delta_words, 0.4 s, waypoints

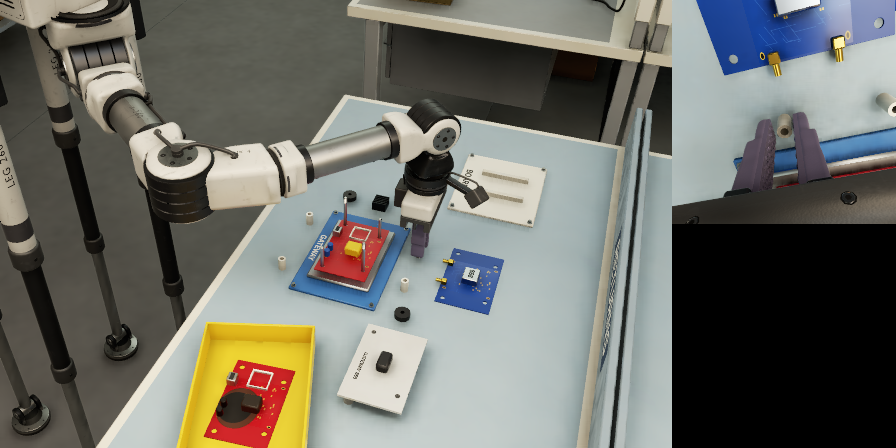R 141 813 938, 0 100 0, -34 0 -94, 17. Base. Camera 837, 0 63 77, 100 -1 0

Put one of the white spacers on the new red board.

R up 4 tipaway 0 close 9 B500500500
